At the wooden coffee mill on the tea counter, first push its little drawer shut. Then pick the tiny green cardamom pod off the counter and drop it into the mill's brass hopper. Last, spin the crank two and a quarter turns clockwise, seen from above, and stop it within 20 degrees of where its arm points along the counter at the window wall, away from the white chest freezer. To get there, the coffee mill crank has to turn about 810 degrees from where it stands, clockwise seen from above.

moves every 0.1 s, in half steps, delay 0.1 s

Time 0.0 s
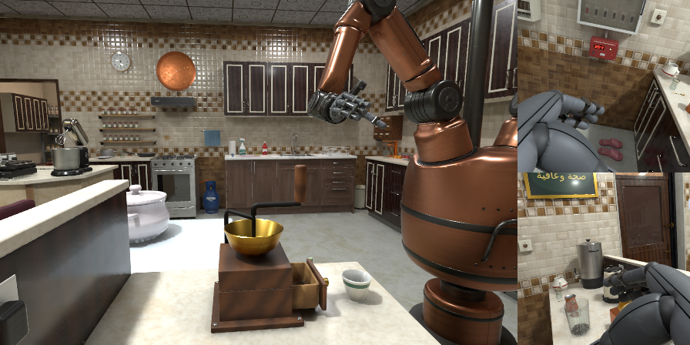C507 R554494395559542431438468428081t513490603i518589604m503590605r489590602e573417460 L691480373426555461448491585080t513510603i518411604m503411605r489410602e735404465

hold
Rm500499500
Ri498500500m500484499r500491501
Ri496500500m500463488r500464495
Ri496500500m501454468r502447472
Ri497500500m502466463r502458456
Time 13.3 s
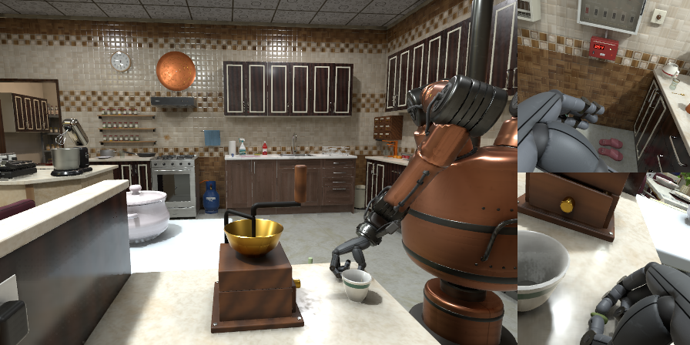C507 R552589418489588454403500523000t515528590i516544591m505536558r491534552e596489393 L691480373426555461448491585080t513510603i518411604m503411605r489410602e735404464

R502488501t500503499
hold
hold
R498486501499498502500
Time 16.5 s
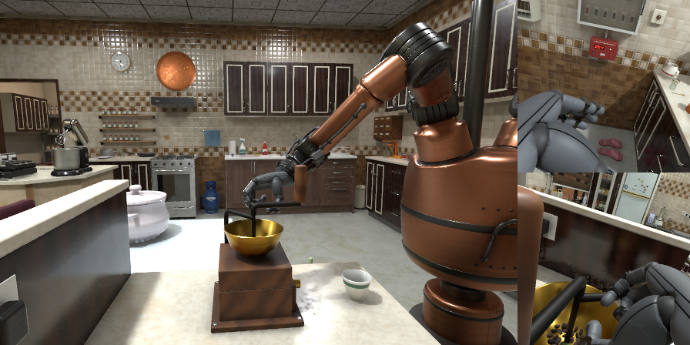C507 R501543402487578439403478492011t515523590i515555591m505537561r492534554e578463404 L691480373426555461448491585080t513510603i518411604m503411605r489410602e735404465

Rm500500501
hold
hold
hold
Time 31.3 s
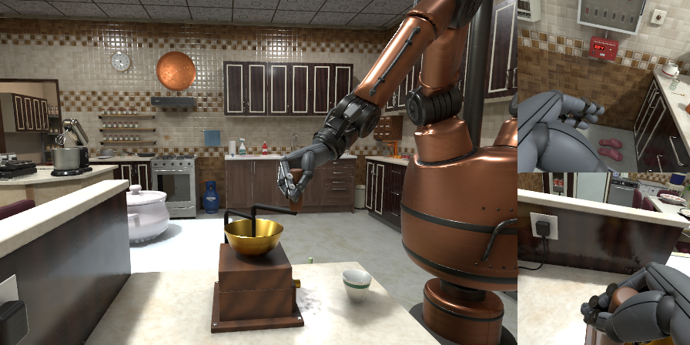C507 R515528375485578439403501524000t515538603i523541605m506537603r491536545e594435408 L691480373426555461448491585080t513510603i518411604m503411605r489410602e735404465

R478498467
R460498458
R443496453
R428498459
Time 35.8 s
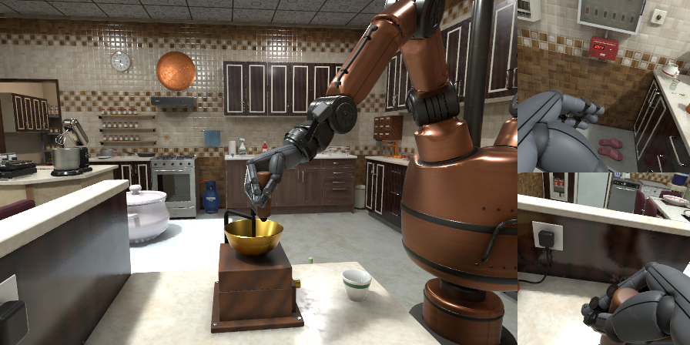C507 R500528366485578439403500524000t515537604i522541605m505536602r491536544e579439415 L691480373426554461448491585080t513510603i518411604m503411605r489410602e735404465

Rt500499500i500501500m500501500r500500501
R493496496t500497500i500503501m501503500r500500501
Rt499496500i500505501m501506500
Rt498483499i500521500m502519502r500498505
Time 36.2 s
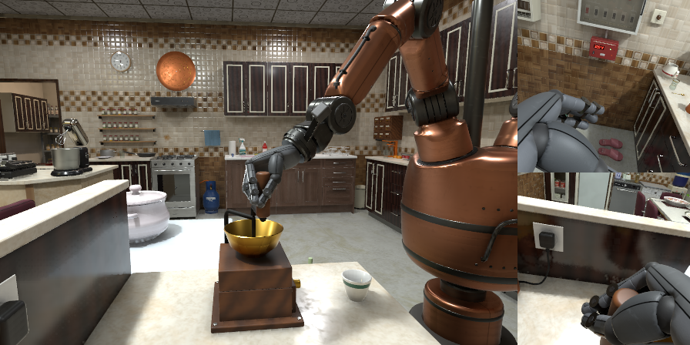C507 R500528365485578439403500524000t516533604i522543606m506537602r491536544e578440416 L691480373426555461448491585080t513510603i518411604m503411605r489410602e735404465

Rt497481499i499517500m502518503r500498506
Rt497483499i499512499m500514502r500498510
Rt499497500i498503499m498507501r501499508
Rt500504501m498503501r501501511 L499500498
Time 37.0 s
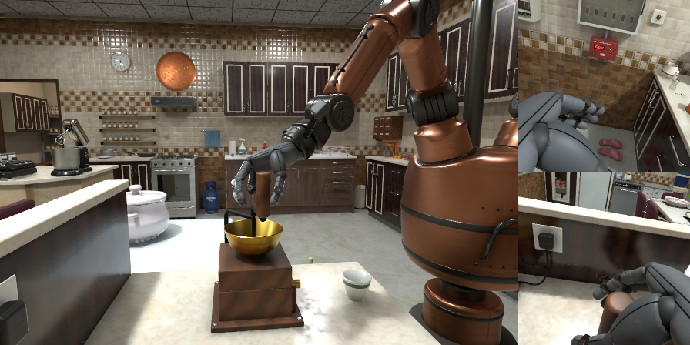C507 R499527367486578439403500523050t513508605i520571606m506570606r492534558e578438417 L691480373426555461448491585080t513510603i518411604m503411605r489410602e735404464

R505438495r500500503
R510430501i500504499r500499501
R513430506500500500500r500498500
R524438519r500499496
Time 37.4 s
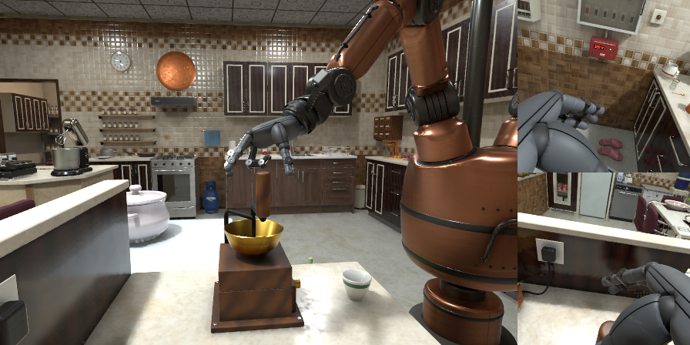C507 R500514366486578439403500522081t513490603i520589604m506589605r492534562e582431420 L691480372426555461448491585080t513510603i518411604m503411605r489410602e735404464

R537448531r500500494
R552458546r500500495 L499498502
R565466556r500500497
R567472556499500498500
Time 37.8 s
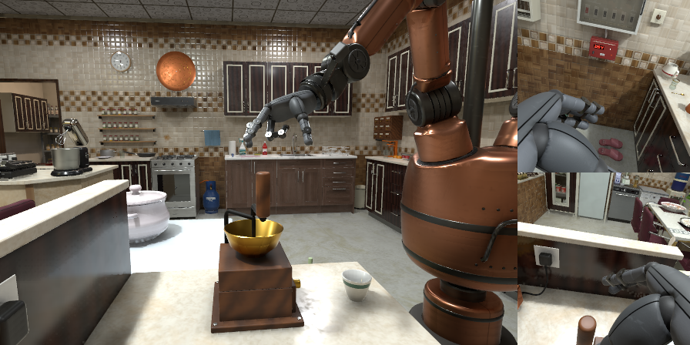C507 R509503374485578439403499523081t513490603i520589604m506589605r492534556e590420427 L691480372426555461448491585080t513510603i518411604m503411605r489410602e735404464

R561478550
R542486535
R524492519
R510496509
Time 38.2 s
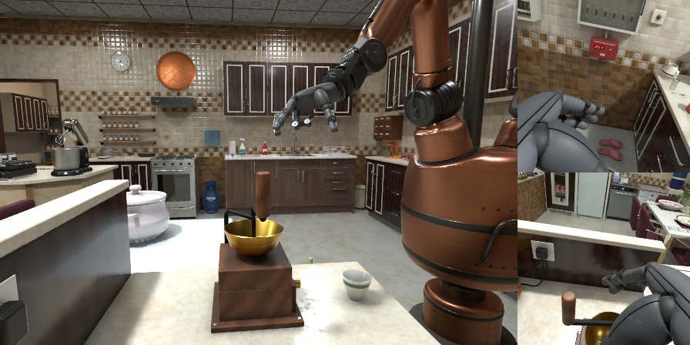C507 R521498384486577438403500523081t513490603i520589604m506589605r492534556e597410438 L691480373426555461448491585080t513510603i518411604m503411605r489410602e735404465

L500500500
R502500501
hold
hold
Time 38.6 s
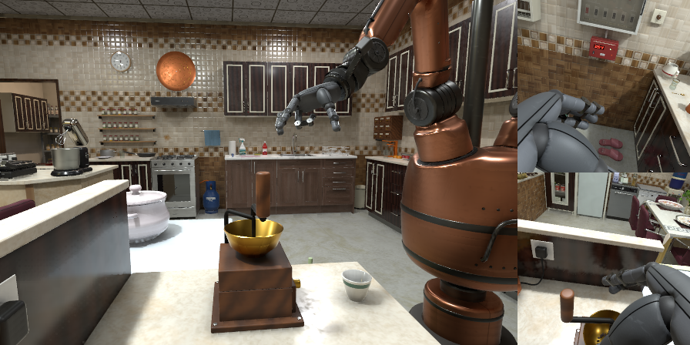C507 R522498385486578439403500523081t513490603i520589604m506589605r492534556e598409439 L691480373426555461448491585080t513510603i518411604m503411605r489410602e735404465

hold
hold
hold
hold
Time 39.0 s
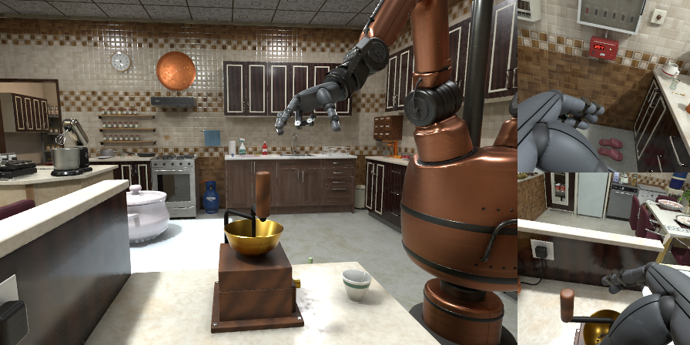C507 R522498385486578439403500523081t513490603i520589604m506589605r492534556e598409439 L691480373426555461448491585080t513510603i518411604m503411605r489410602e735404465

hold
hold
hold
hold
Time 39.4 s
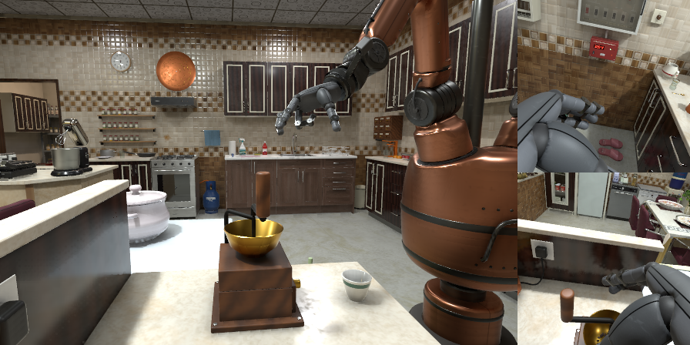C507 R522498385486578439403500523081t513490603i520589604m506589605r492534556e598409439 L691480373426555461448491585080t513510603i518411604m503411605r489410602e735404465

done
